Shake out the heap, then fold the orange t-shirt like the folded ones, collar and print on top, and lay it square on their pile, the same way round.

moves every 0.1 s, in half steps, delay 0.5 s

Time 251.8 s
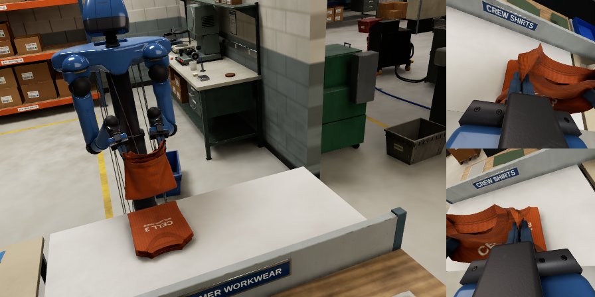C526 R362703659539557428409514462007e292720742 L406703677525557421409486462007e396720786

hold
hold
hold
hold
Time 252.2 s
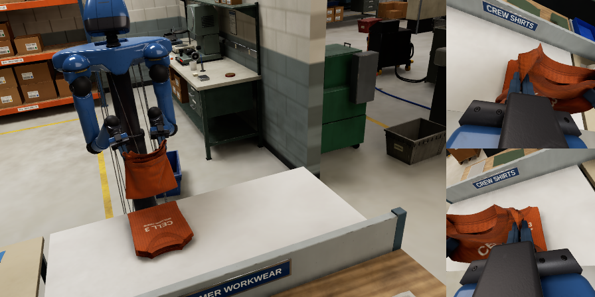C526 R362703659539557428409514462007e292720742 L406703677525557421409486462007e396720786

hold
hold
hold
hold
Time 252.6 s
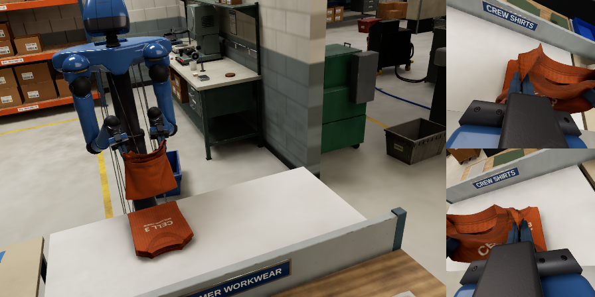C526 R362703659539557428409514462007e292720742 L406703677525557421409486462007e396720786

hold
hold
hold
hold
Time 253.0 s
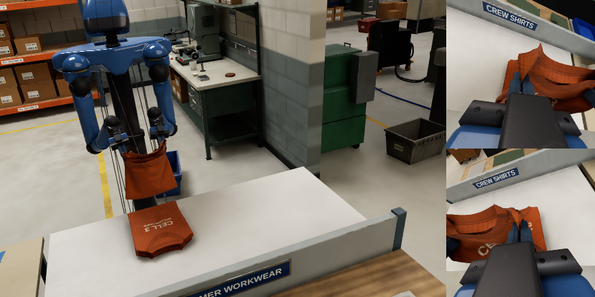C526 R362703659539557428409514462007e292720742 L406703677525557421409486462007e396720786

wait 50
L500500500
R500508500e500510500 L500508500e500510500
R500524500e500526500 L500524500e500526500
R500538500e500538500 L500538500e500538500
R500540500e500542500 L500540500e500542500
R500534500e502538499 L500534500e499538498
R500520500e502524499 L501518502e499524498
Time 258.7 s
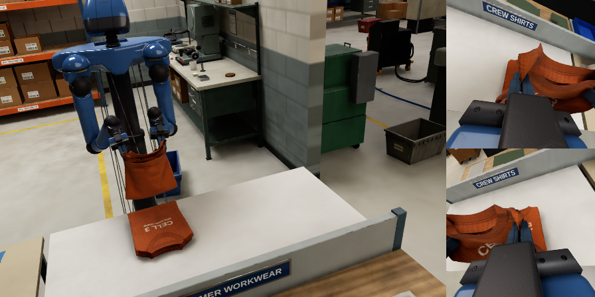C526 R362703659539557428409514462007e292721742 L406703677525556421409486462007e396720786

hold
R499498503
hold
hold
